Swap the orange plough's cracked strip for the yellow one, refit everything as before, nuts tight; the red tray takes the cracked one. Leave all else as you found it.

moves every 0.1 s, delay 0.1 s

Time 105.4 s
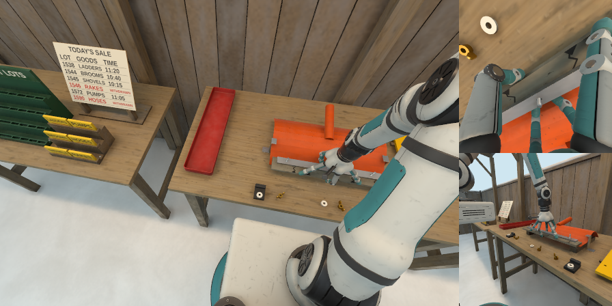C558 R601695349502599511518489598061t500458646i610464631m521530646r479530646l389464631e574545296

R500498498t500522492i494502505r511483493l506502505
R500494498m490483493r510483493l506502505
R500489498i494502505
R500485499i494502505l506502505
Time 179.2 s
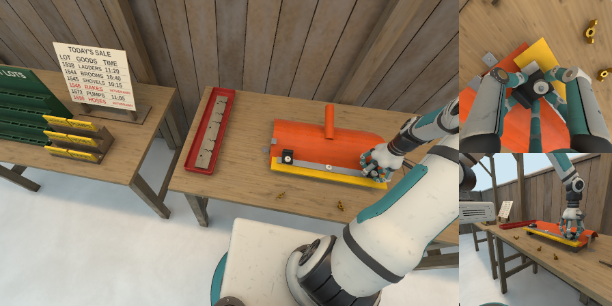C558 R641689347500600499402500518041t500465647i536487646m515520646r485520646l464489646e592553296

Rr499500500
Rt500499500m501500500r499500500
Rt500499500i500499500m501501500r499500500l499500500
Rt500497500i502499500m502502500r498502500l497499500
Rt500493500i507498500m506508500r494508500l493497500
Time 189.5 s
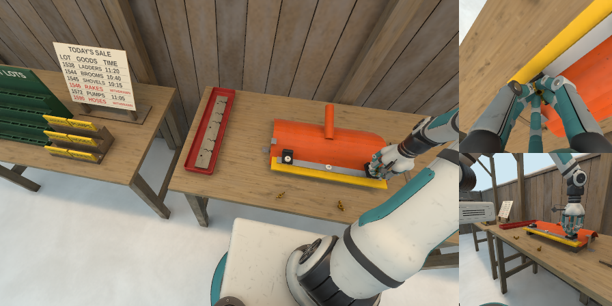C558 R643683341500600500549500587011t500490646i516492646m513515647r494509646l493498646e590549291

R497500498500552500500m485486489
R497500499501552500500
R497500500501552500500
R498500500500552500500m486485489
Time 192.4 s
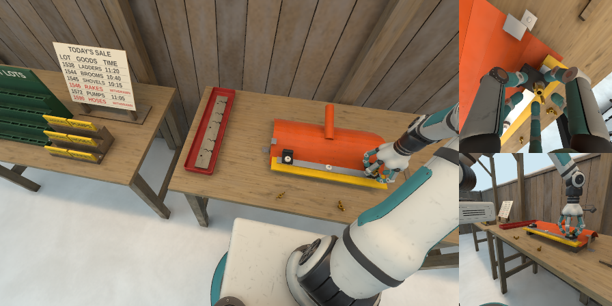C558 R641683344500600500447500415058t500464646i538488646m523533647r480527647l468490647e590550292

Ri505498500m503504500
Ri501500500m501501500
Ri499500500m499499500
Ri498501500
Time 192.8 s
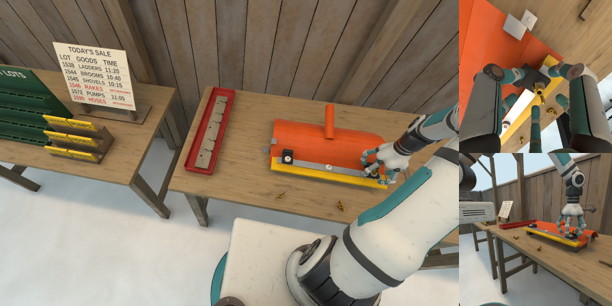C558 R641683344500600500447500415074t500456646i545485646m528539647r475535647l458487647e590550292

R500498499i497501500m498498500
R500497499i497501500m498497500
R500497498
hold
R499498499
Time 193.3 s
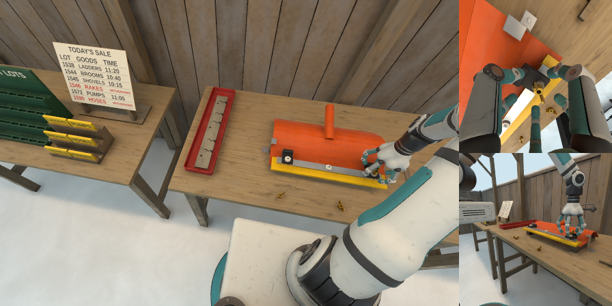C558 R642683343500600500447500415072t500456646i542486646m526536647r475535647l458487647e589549292

R499497499
R498498497
R497499495
R497499495
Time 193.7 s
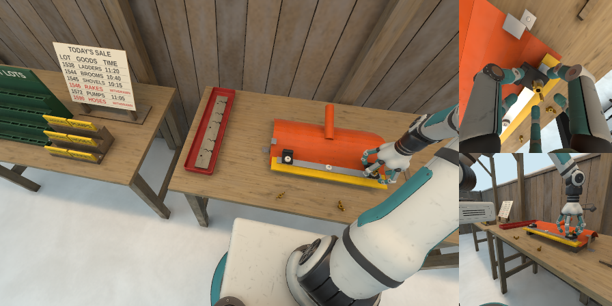C558 R641682343500600500447500415072t500456646i542486646m526536647r475535647l458487647e589549291

R497499496
R496499496
R496499496
R496499496
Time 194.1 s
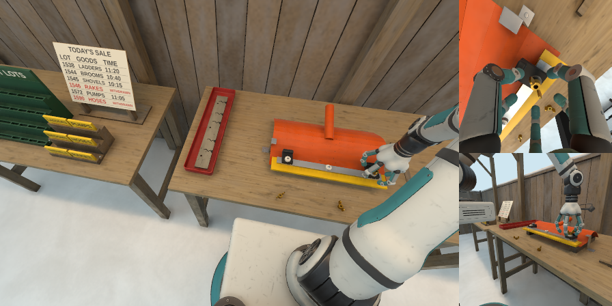C558 R640682341500600500447500415072t500456646i542486646m526536647r475535647l458487647e588548290

R497499496
R497499496
R496499495
R496499495
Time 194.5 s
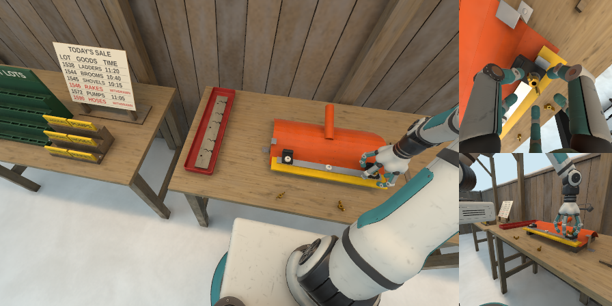C558 R638682340500600500447500415072t500456646i542486646m526536647r475535647l458487647e587547290

R497499495
R497499496
R497500496
hold
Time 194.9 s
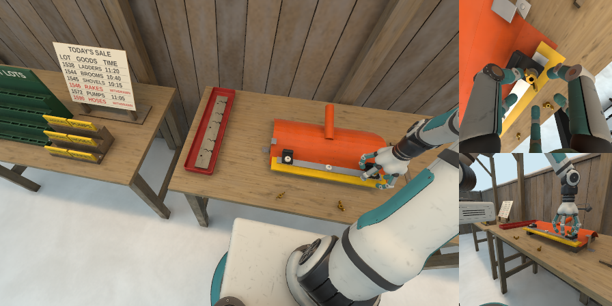C558 R637682338500600500447500415072t500456646i542486646m526536647r475535647l458487647e587546289

R499499499
hold
hold
R508499494500488500500
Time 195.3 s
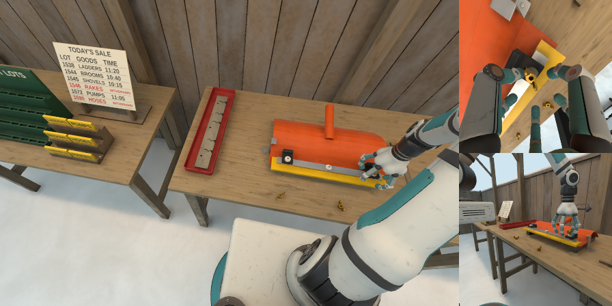C558 R637682338500600500447500415072t500456646i542486646m526536647r475535647l458487647e586546288

R517499490500475500500
R522500486500467500500
R524500483500463500500
R521499482500461500500
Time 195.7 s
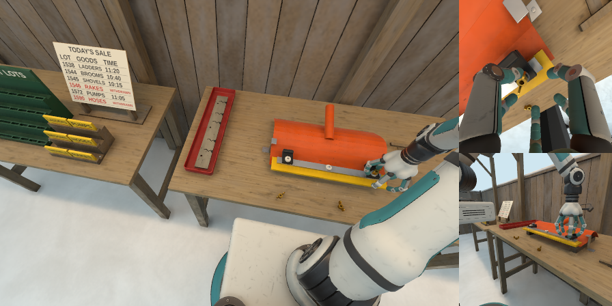C558 R644682334500600500484500401073t500454647i542486646m526536647r475535647l458487647e589547287

R516499483500460500500
R509499487500460499500t500504500
R503500491500460499500t500506499
R496500500500460500500
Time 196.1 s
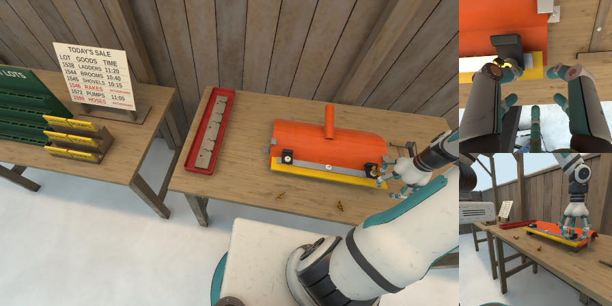C558 R650682328501600500549500413072t500455647i542486646m526536647r475535647l458487647e592547284

R491500509500459500500t500504499
R492500519500459500500
R496499526500460500500t500498501
R501500530500460500500t500496501
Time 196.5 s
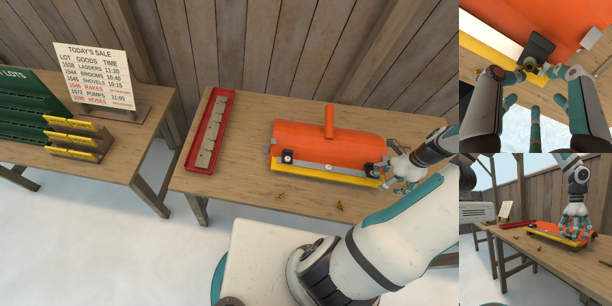C558 R648682334500600500587500451068t500462645i542486646m526536647r475535647l458487647e592548287

R505500532500460500500t500494501
R508499531500460499500t500495501
R510499528500460499500
R511499523501460500500
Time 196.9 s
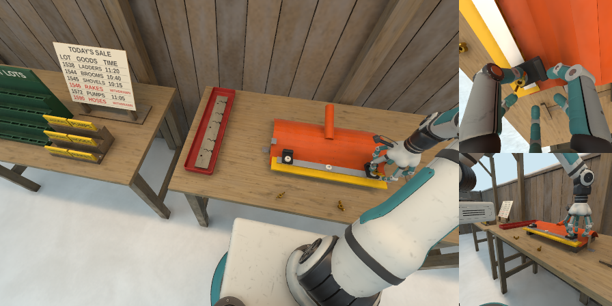C558 R651682347500600500599500511074t500453647i542486646m526536647r475535647l458487647e594553293

R512499517501461500500
R510499508501461499500t500504499
R505499501500460499500t500506499
R497499493500460500500
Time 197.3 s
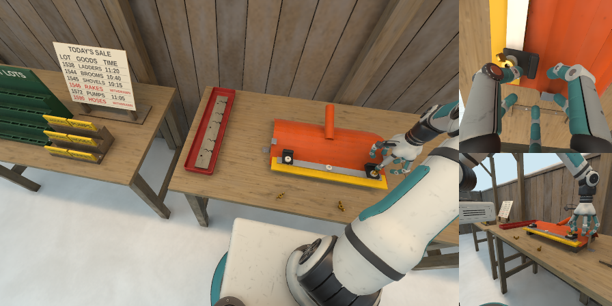C558 R655683353500600500571500571072t500455647i542486646m526536647r475535647l458487647e596557297

R488499489500459500500t500502500
R479499488500459500500
R471499491500460500500
R467500496500460500500t500496501
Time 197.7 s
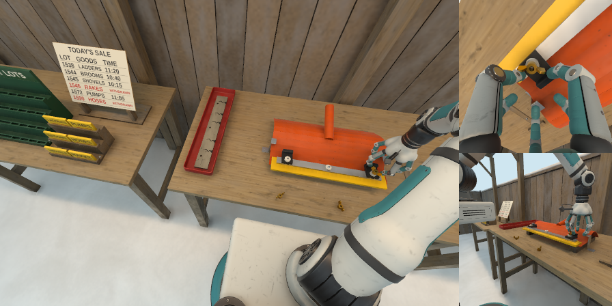C558 R648683349500600500524500597069t500460646i542486646m526536647r475535647l458487647e594554295

R467500500500460500500
R469500502500460500500t500496500
R472499504500461500500
R476499506500461500500
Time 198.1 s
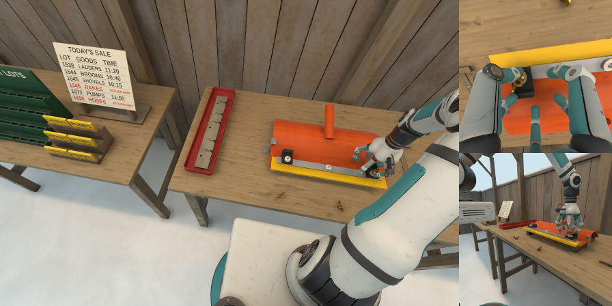C558 R635683350500600500463500593074t500453647i542486646m526536647r475535647l458487647e587550294

R482499507500460500500t500504499
R492499506500460501500t500506499
R501499504501460500500t500507499
R510499497501460500500
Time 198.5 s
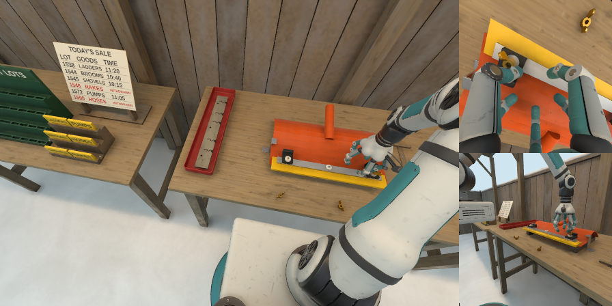C558 R629683352500600500417500556073t500455646i542486646m526536647r475535647l458487647e584549296

R515499488500460500500t500502500
R515499479500460500500t500499501
R513499472500460500500t500497501
R510499468500460500500t500496501
